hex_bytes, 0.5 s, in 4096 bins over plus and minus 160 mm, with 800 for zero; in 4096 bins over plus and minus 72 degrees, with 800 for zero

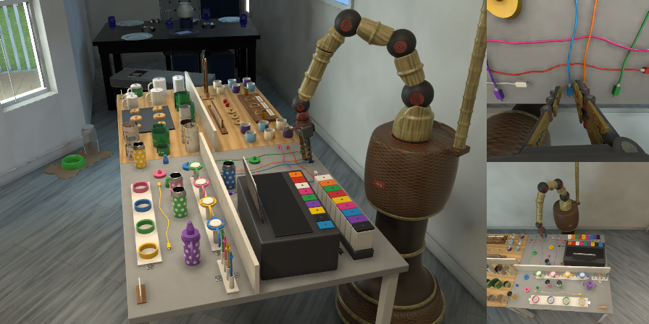R 298 1058 2068, 17 98 5, -29 0 96, 28. Base. Camera 1102, -1 47 89, 100 1 0

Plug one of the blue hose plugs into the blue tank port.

81D802893800800800C91800800800
